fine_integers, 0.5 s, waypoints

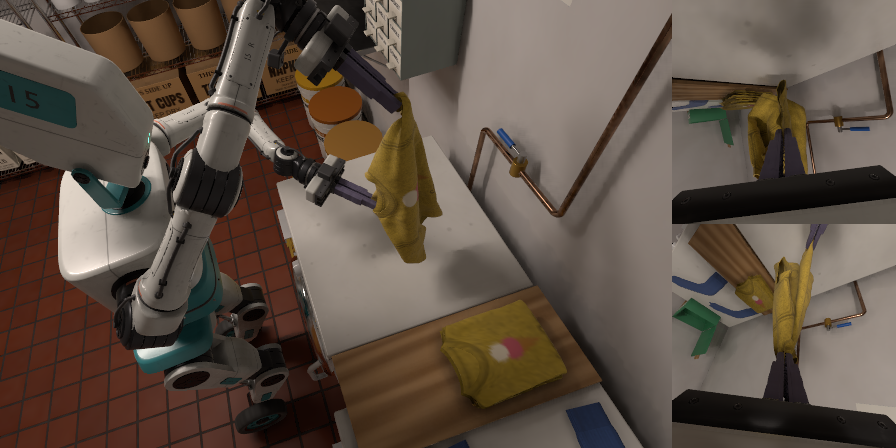R 582 -143 507, 56 -52 -65, 67 74 -1, 3. L 566 -84 167, 64 -75 -19, 76 65 1, 4. Base. Camera 333 -638 947, 13 57 -82, 92 -37 -11
58184,-14259,50706,8282,21553,-3990,284,56599,-8420,16717,7661,16385,-6154,351,0,0,0

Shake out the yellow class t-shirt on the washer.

56522,-15132,50238,4862,23474,-3559,313,55271,-4227,20342,9078,17521,-5326,303,-7,4,-2
